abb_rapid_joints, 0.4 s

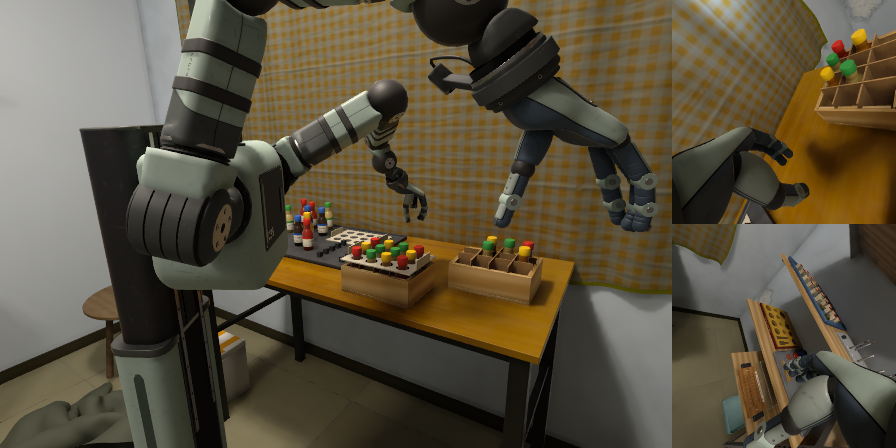R joints 166 -15 -45 110 -47 -25 0, 470 -307 379, 0 0 -100, 100 0 0, 81, tips 13 -10 103, 18 89 104, 3 90 105, -11 90 102. L joints 120 0 -73 113 -57 16 9, 420 504 167, 1 -2 -100, -83 -55 0, 34, tips 13 -16 105, 20 -63 106, 5 -62 105, -9 -34 55. Torso joints 676. Base. Camera 310 -656 472, -11 96 -27, 99 10 -4
T_ROB_R: MoveAbsJ [166.1,-14.8,-45.2,110.4,-47.1,-24.9,0.1], vmax, fine, tool0;
T_ROB_R: g_MoveTo 80.6;
T_ROB_R: Set_thumb [12.5,-10.3,103.3];
T_ROB_R: Set_index [17.8,89.0,104.3];
T_ROB_R: Set_middle [3.3,89.6,105.3];
T_ROB_R: Set_ring [-10.6,89.9,102.2];
T_ROB_L: MoveAbsJ [119.9,0.4,-72.7,113.5,-57.2,16.2,9.5], vmax, fine, tool0;
T_ROB_L: g_MoveTo 34.0;
T_ROB_L: Set_thumb [12.7,-15.8,104.9];
T_ROB_L: Set_index [19.5,-62.5,106.0];
T_ROB_L: Set_middle [5.2,-62.3,105.4];
T_ROB_L: Set_ring [-8.5,-33.8,55.3];
Set_torso [676.4];
Set_base [0.0,0.0,0.0];

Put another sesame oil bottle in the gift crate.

T_ROB_R: MoveAbsJ [166.1,-14.8,-45.2,110.3,-47.1,-24.9,0.1], vmax, fine, tool0;
T_ROB_L: MoveAbsJ [123.5,11.1,-79.1,118.9,-59.1,16.5,0.3], vmax, fine, tool0;
T_ROB_L: Set_thumb [12.6,-16.0,104.9];
T_ROB_L: Set_index [19.5,-62.4,106.0];
T_ROB_L: Set_middle [5.2,-62.4,105.4];
T_ROB_L: Set_ring [-8.5,-33.3,55.6];
Set_base [-0.1,0.0,0.0];
